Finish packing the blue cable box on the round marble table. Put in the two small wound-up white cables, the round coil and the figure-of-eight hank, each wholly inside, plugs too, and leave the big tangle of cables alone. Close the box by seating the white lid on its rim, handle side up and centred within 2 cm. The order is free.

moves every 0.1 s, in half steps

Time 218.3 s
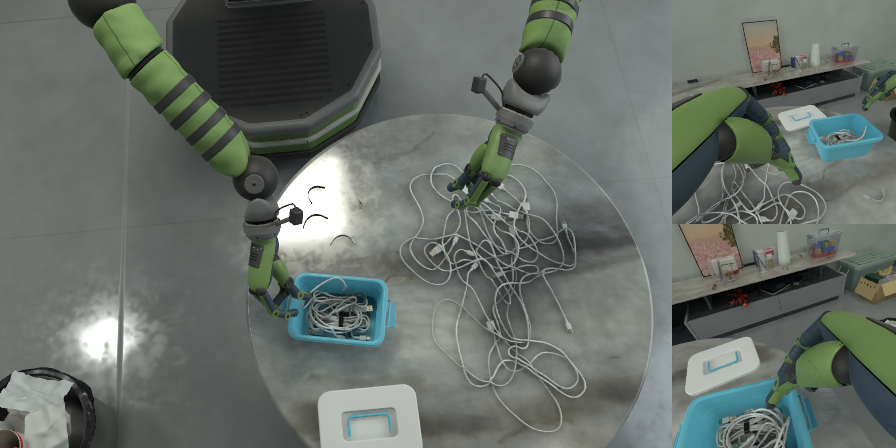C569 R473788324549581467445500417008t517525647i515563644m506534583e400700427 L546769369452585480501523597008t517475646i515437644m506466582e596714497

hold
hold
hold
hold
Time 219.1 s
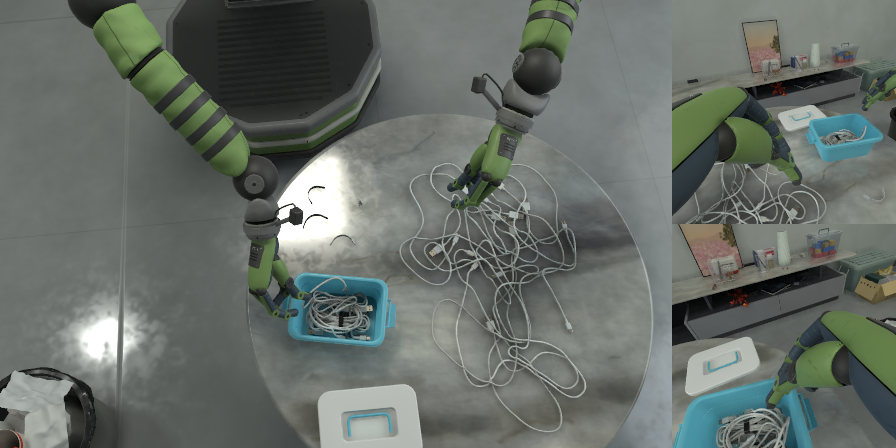C569 R473788324549581467445500417007t517527646i515563644m506534583e400700427 L546769369452585480501523597008t517475646i515437644m506466582e596714497

Rt539517493i500538502m498506533
Rt560543476i504574488m496554566 Lm500499502
Rt552566456i510581471m491613549
Rt516573447i512557469m498622506
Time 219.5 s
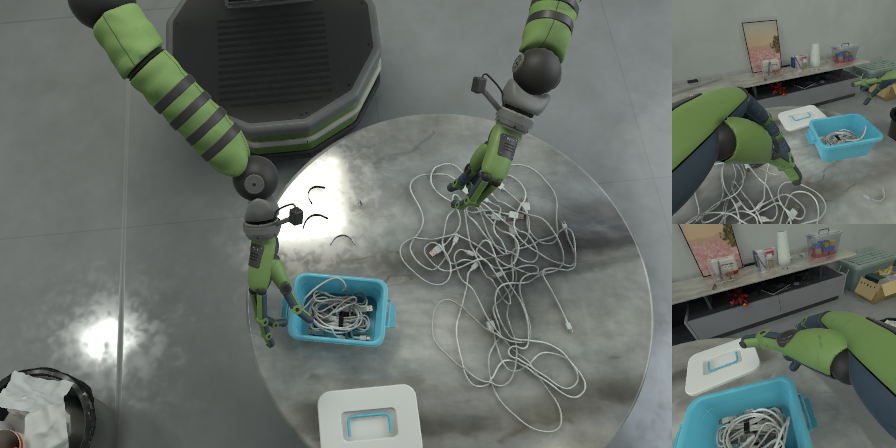C569 R473788324549581467445500417036t583580614i521646628m498616653e400700427 L546769369452585480501523597008t517475646i515437644m506466583e596714497

Rt493551461i508526479m504584471
Rt484526482i504509490m505534475
Rt487510495m503512488
Rt491505498m502505495
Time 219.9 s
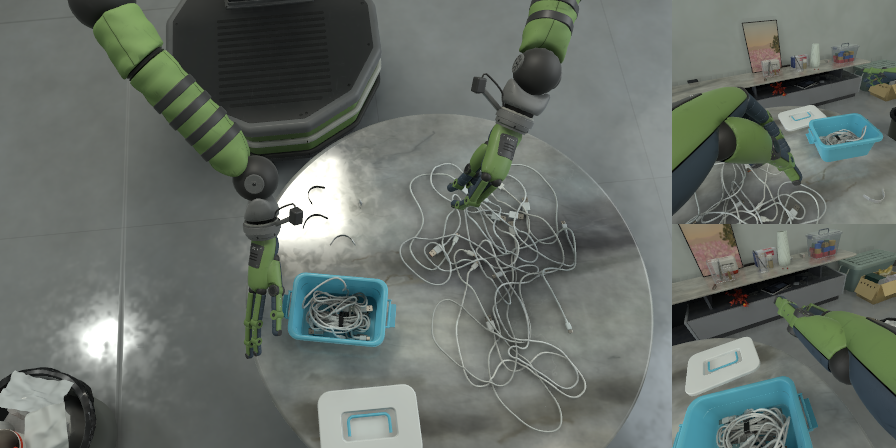C569 R473788324549581467445500417032t567620585i527662612m503672621e400700427 L546769369452585480501523597008t517475646i515437644m506466583e596714497

Lt505507498i503496499m498506502
Rt497502500m501501498 Lt511520498i505490500m498499509
Lt512505501i505483503m498496511
Rm500500499 Lt513505501i504483502m500496511
